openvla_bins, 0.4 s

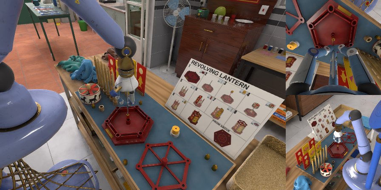R -68 36 664, -4 78 62, -55 -54 64, 0, tips 0 -9 146, 7 4 146, -7 4 146. Base. Camera 1396, 4 -79 -62

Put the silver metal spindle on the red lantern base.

129 133 131 132 129 127 0 128 128 128 128 128 128 128 128 128 128 128 128
